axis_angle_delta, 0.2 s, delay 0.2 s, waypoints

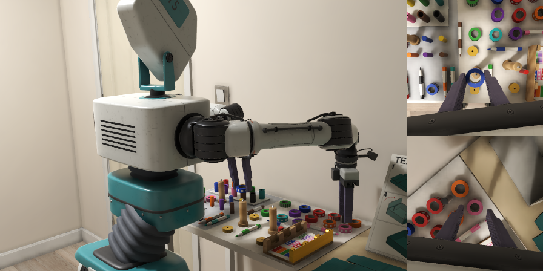R 581 -284 55, 0 0 -100, -71 -71 0, 52. L 395 -7 140, 19 2 -98, 13 -99 0, 41. Base. Camera -676 -1018 618, 65 73 -20, 74 -67 -4

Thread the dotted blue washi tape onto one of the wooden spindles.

right position: 0.0 0.0 0.1
left position: -0.3 0.0 -1.8; rotation: 0.26 0.93 -0.28 1.2; gripper: 3.8
base: 0.0 0.0 0.0
